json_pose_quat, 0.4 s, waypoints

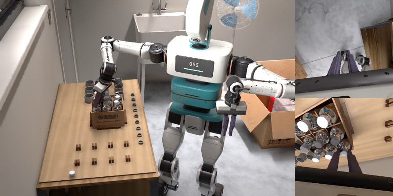R 313 -502 161, 0 -38 -93, 100 0 0, 26. L 363 239 206, 0 0 -100, 36 -93 0, 20. Base. Camera 1655 373 1145, -79 -33 -51, -39 92 0
{"right": {"position": [0.313, -0.502, 0.161], "rotation": [0.136, 0.694, 0.694, -0.137], "gripper": 0.026}, "left": {"position": [0.363, 0.239, 0.206], "rotation": [0.001, 0.983, 0.181, 0.000], "gripper": 0.020}, "base": [0.000, 0.000, 0.000]}

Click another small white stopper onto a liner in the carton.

{"right": {"position": [0.313, -0.502, 0.160], "rotation": [0.137, 0.691, 0.697, -0.136], "gripper": 0.048}}
